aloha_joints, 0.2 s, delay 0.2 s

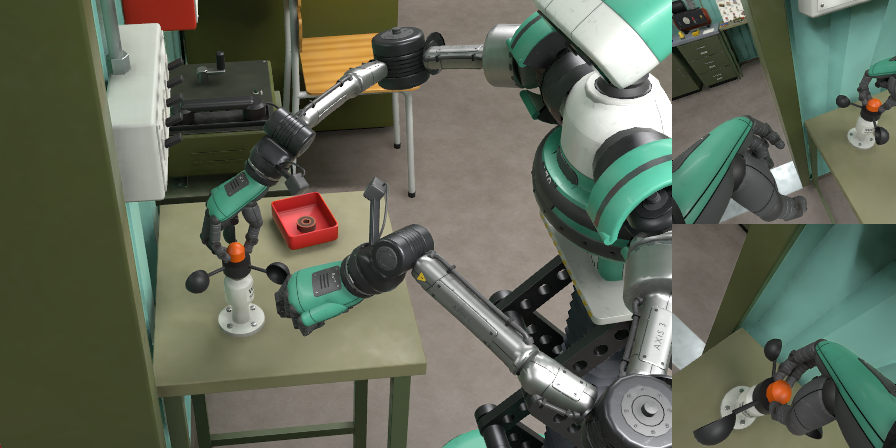R joints 76 39 -74 95 51 -68 46, 586 -108 160, -1 0 -100, 98 18 -1, 22, tips 15 28 124, 24 65 125, 6 65 125, -10 40 59, -21 40 54. L joints 57 62 -45 122 66 -67 59, 487 144 248, -2 -41 -91, -100 2 1, 44, tips 15 -6 124, 15 -87 126, 6 -44 74, -10 -40 66, -21 -40 59. Torso joints 286. Base. Camera 588 1137 1176, -10 -78 -62, -99 14 0
[0.994, 1.089, -0.792, 2.129, 1.143, -1.169, 1.038, 0.46, 0.015, -0.006, 0.124, 0.015, -0.087, 0.126, 0.006, -0.044, 0.074, -0.010, -0.040, 0.066, -0.021, -0.040, 0.059, 1.325, 0.685, -1.293, 1.651, 0.882, -1.194, 0.805, 0.23, 0.015, 0.028, 0.124, 0.024, 0.065, 0.125, 0.006, 0.065, 0.125, -0.010, 0.040, 0.059, -0.021, 0.040, 0.054, 0.286, 0.000, 0.000, 0.000]

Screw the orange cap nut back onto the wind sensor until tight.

[0.994, 1.088, -0.792, 2.128, 1.143, -1.169, 1.038, 0.47, 0.015, -0.006, 0.124, 0.015, -0.088, 0.125, 0.006, -0.044, 0.074, -0.010, -0.040, 0.066, -0.021, -0.040, 0.059, 1.325, 0.389, -1.277, 1.457, 0.601, -1.792, 1.653, 0.08, 0.017, 0.040, 0.121, 0.022, 0.059, 0.124, 0.006, 0.058, 0.123, -0.010, 0.041, 0.057, -0.021, 0.041, 0.051, 0.286, 0.000, 0.000, 0.000]
